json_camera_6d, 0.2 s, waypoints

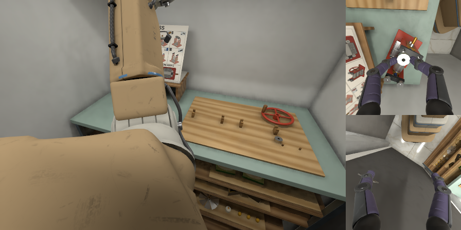R 349 292 -94, 0 81 59, -17 -58 79, 126, tips 0 -74 146, 0 74 147. L -90 -191 636, -1 80 60, -28 58 -77, 24, tips 0 21 146, 0 -20 146. Base. Head 80 36. Camera 478, 0 -81 -59
{"right": {"position": [0.349, 0.292, -0.094], "rotation": [-0.985, 0.101, -0.137, -0.171, -0.584, 0.794], "gripper": 0.126, "thumb": [0.000, -0.074, 0.146], "index": [0.000, 0.074, 0.147]}, "left": {"position": [-0.090, -0.191, 0.636], "rotation": [0.961, 0.173, -0.215, -0.276, 0.576, -0.769], "gripper": 0.024, "thumb": [0.000, 0.021, 0.146], "index": [0.000, -0.020, 0.146]}, "base": [0.000, 0.000, 0.000], "head": [1.399, 0.632]}

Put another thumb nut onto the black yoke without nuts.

{"right": {"position": [0.349, 0.291, -0.094], "rotation": [-0.985, 0.101, -0.137, -0.171, -0.585, 0.793], "gripper": 0.126, "thumb": [0.000, -0.074, 0.146], "index": [0.000, 0.074, 0.147]}, "left": {"position": [-0.091, -0.184, 0.642], "rotation": [0.961, 0.172, -0.217, -0.277, 0.580, -0.766], "gripper": 0.009, "thumb": [0.000, 0.013, 0.144], "index": [0.000, -0.009, 0.143]}, "base": [0.000, 0.000, 0.000], "head": [1.398, 0.632]}
